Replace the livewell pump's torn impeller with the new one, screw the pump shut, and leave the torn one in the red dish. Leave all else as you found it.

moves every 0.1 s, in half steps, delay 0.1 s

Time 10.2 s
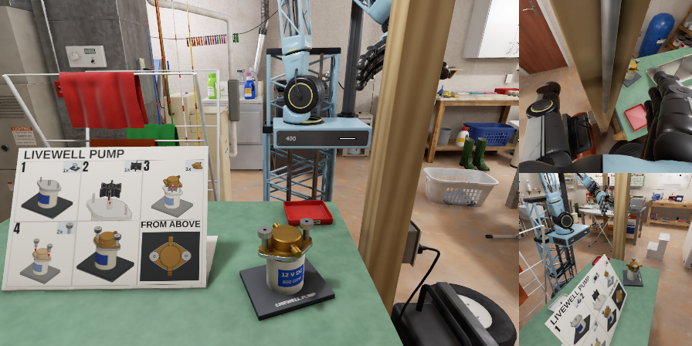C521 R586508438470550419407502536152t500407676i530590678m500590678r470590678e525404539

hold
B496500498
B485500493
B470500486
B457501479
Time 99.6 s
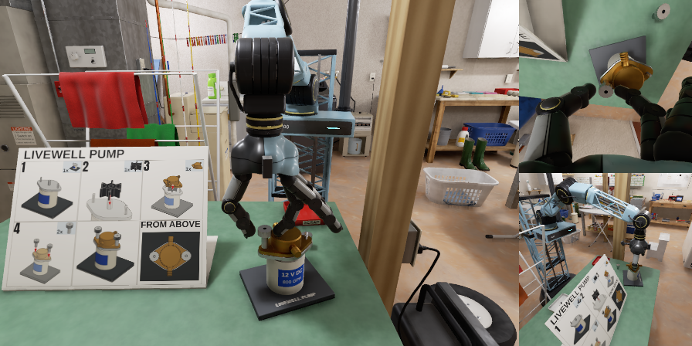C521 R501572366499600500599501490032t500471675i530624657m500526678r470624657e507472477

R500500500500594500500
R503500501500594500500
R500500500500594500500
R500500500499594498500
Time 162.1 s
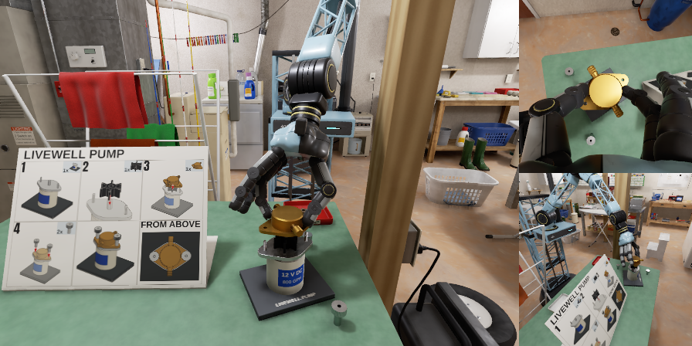C521 R512568370479582447404492527053t500461676i530594677m500537678r470595676e563442494

R499510503
hold
hold
hold
R501498502
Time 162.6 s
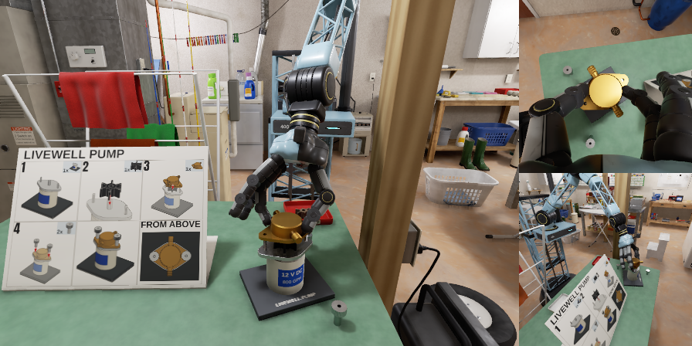C521 R511571370479582447404492527053t500461676i530594677m500537678r470595676e562443492

hold
R501500502
R499502503
R499506503
R498508501
R500510500
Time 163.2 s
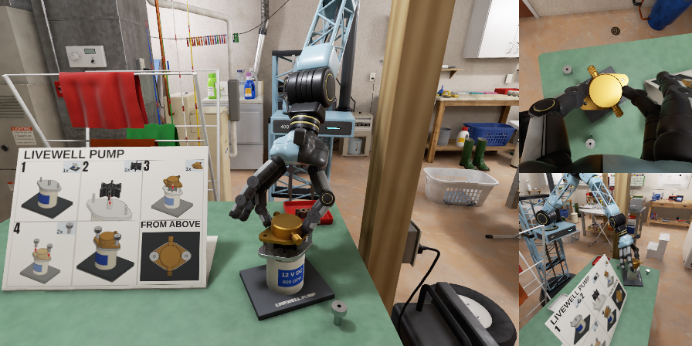C521 R512572371479582447404492527053t500461676i530594677m500537678r470595676e561443492

R500508500
R501508502
R501508502
R501510502
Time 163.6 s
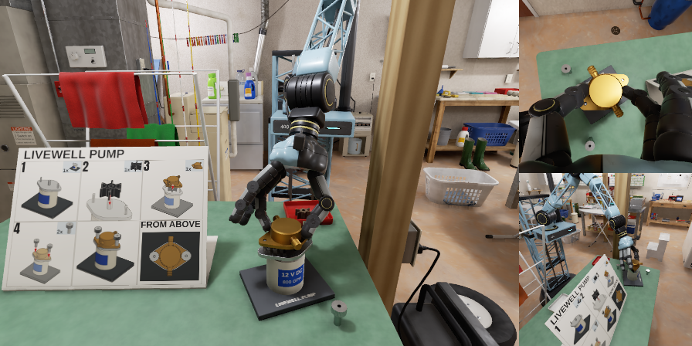C521 R512574371479582447404492527053t500461676i530594677m500537678r470595676e561444491

R501508502
R501508502
R500508500
R500510500
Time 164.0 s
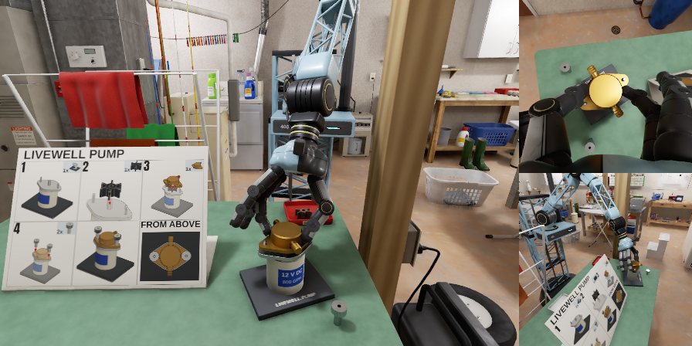C521 R512577371479582447404492527053t500461676i530594677m500537678r470595676e560445490

R498506501
hold
hold
R501498502
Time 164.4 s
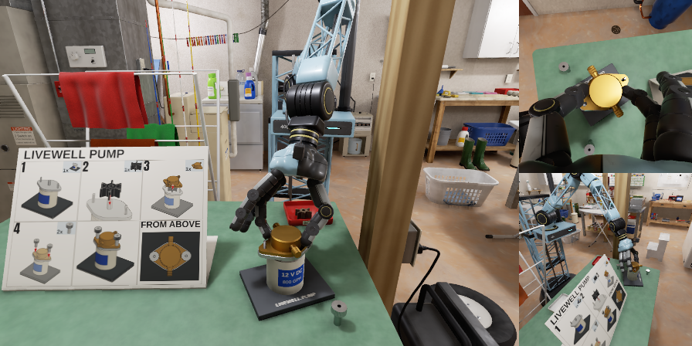C521 R511578371479582447404492527053t500461675i530594677m500537678r470595676e560446489

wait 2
R500500500t500511498m500482495
Rt500503499m500495499
Rt500499500m500501500
hold
Rt500499500
Rt500499500m500501500
Rt500497500m500503500
Rt500492500i500511494m500507500r500511494
Rt500492500i500517491m500507500r500517491
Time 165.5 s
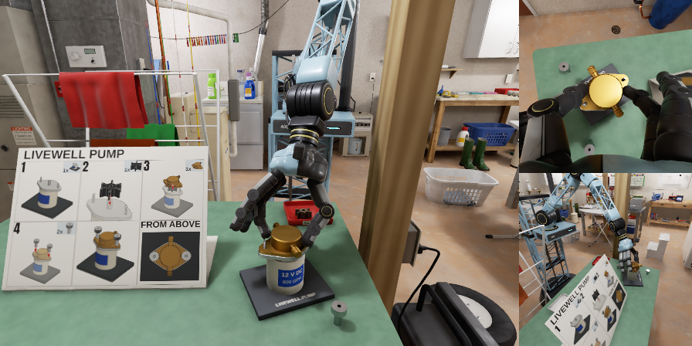C521 R512578371479582447404492527061t500457676i530595676m500541678r470595676e560446489

Ri500517490r500517490
Rt500498500i500516489m500502500r500516489
Ri500514490r500514490
R500496500i500511492r500510492
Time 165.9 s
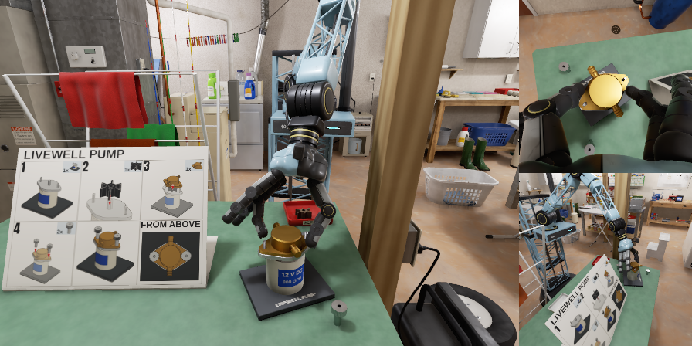C521 R512578371479582447404492527072t500451676i530618662m500547678r470619662e560446489

R500476500i500506495r500506495
R500454500t500502500m500498500
R502434499502496499500t500506500i500501499m500494500
R506432494504490500500t500509500m500491500
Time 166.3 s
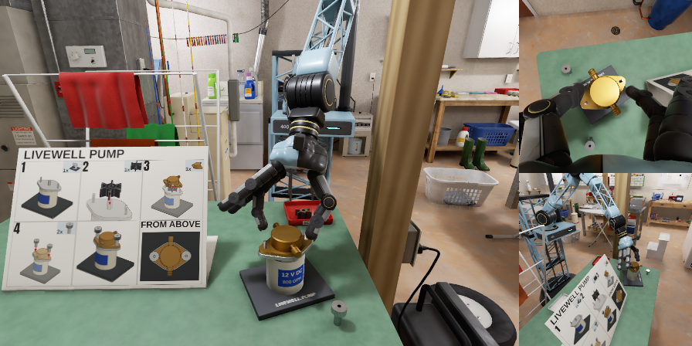C521 R512570371479582447404493526069t500453676i530622659m500545678r470624657e561443493

R511454482513478502500t500511500m500489500
R521480472521464504500t500512500m500489500
R526496465524458505500t500502500i500502498m500496499r500499501
R526498465524456505500t500508499i500499501m500488497r500495504
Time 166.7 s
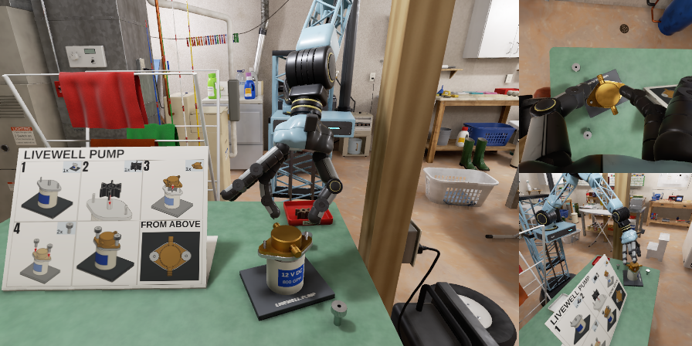C521 R516564366488588454401488504046t500464676i530622659m500533678r470625657e558443492

R527498466525456504500t500502500i500502498m500498500r500500499
R526498465525456504500m500499500r500501499
R526500465524456502500t500507499i500500499m500491499r500499501
R527500466523456503500t500501501i500503497m500501501r500502499
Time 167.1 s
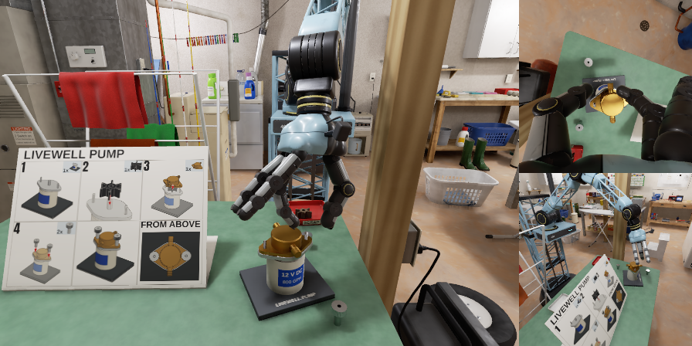C521 R522564359497595468405487471038t500467675i530621660m500528677r470623658e552452484

R529498465523456503500t500503500i500503497m500496500r500500501
R528500464524456505500t500498500i500503497m500505501r500502498
R528500464524458505500t500499500i500503497
R525502467523462503500i500503497r500501499
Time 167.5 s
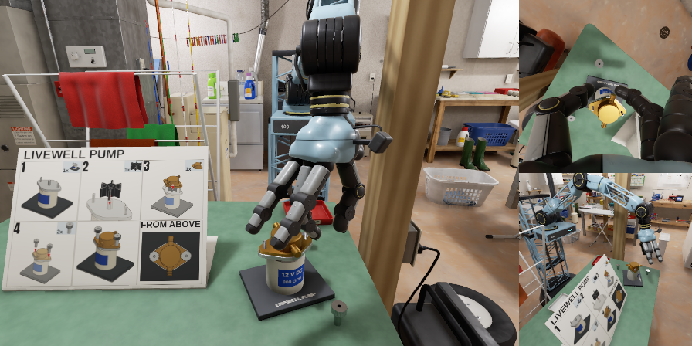C521 R527564353501598482417490444036t500468676i530619662m500528678r470624658e549462477

R524506473520466503500i500506494
R519514476515470503500
R518522479514474501500
R514552485512480500500
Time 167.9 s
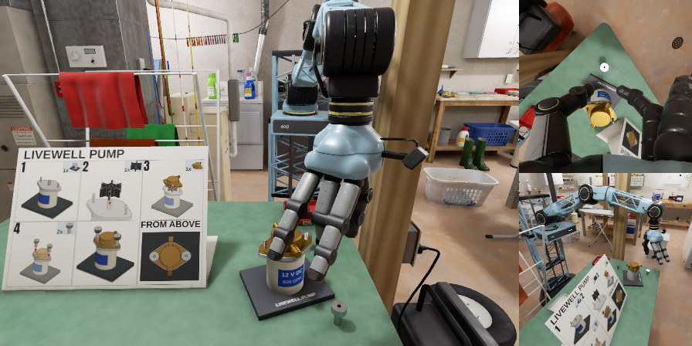C521 R532566347501600497435498424039t500468676i530619662m500530678r470625657e545486465

R508586489507488501500
R503604494
R501602497
R500582500
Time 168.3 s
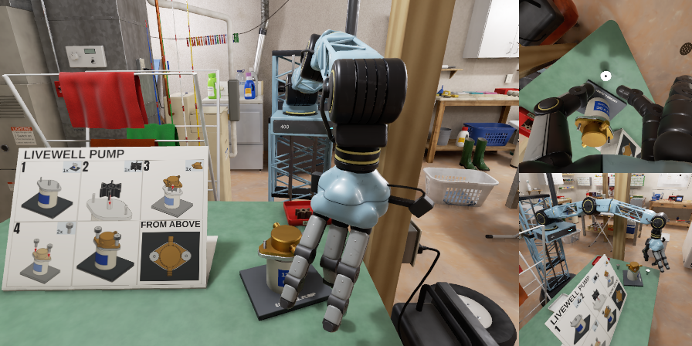C521 R533585346500600500439501421039t500468676i530619662m500530678r470625657e544501460

R500558500
R500530500
hold
hold
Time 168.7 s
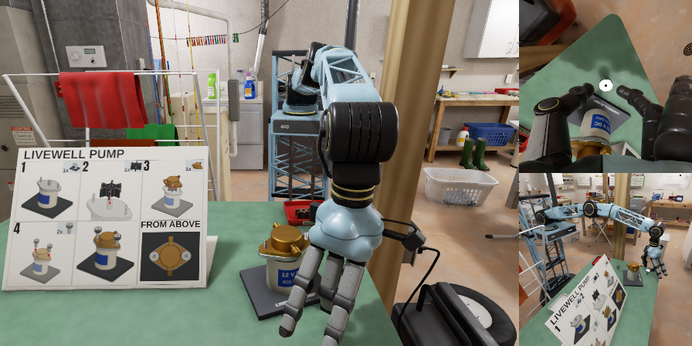C521 R533593346500600500439500421039t500468676i530619662m500530678r470625657e544504460

hold
R500512500t500501500m500499500
R500526500501498502500t500500501m500499500
R500532500t500503499i500505496m500495499r500498502
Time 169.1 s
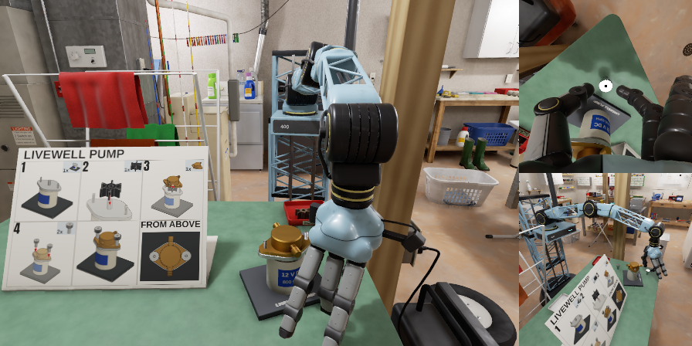C521 R533595346500600500439500421038t500468676i530619662m500530678r470625657e544504460

R500528500t500501500i500506495m500499500r500501500
R498516501t500501500
R498506501t500504499i500502498m500496499r500498501
Rt500501500i500501499m500500501r500499500
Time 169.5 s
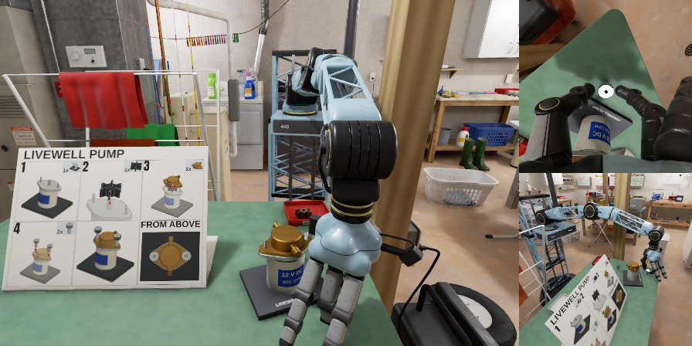C521 R533599346500600500440500420034t500470676i530624658m500527677r470623658e544507459

Rt500501500m500499500r500501499
Rt500504500i500498502m500495499r500502498
Rt500502500i500501499m500498500r500505496
Rt500504501m500497501
Rt500504501m500497501
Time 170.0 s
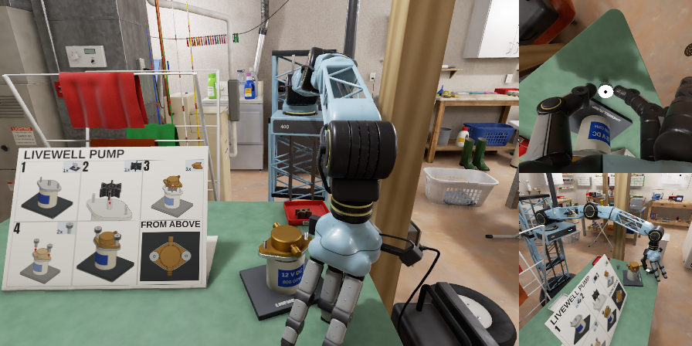C521 R533599346500600500440500420027t500473675i530623658m500524677r470621661e544507459

hold
Rt500503499i500502498m500496499r500502498
R500500500t500505498i500499501m500491497r500499501
Rt500508497i500495504m500486495r500494505
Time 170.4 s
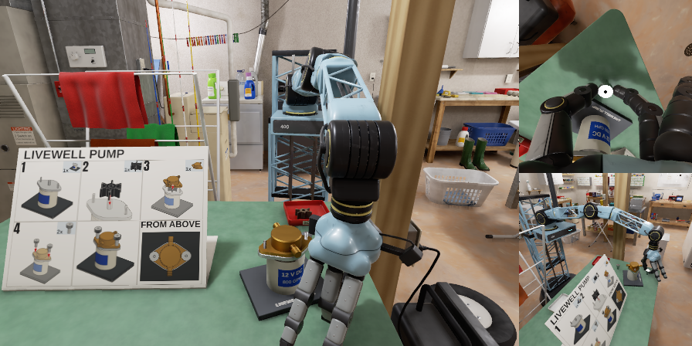C521 R533599346500600500440500420023t500476676i530622659m500522678r470623659e544507459

Ri500492506r500491507
Rt500508497i500491507m500487495r500491507
R500494500i500492506r500492506
R500486500i500492505r500492505
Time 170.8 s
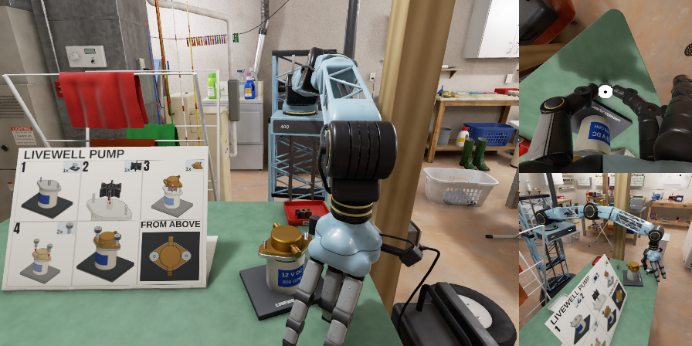C521 R533599346500600500440500420021t500477676i530614665m500521678r470614666e544507459

R500474500
R498464501i500495503r500496503
R498458501i500493504r500494503
R501458502r500496502
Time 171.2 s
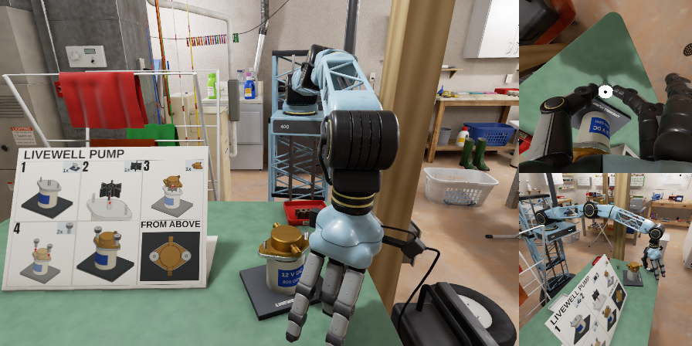C521 R533595346500600500440500420021t500477675i530606671m500521678r470607671e544505460

R501472502r500501499
Ri500497501
hold
Ri500497501
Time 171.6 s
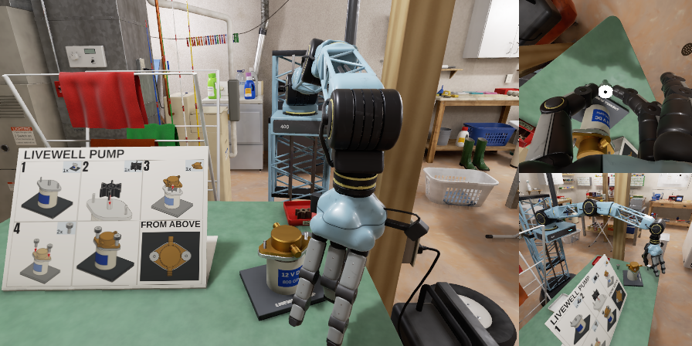C521 R533589346500600500440500420021t500477675i530599675m500521678r470602674e544502460

R500496500i500496502
R500480500500492500500
R500460500500480500500
R498434501500468500500
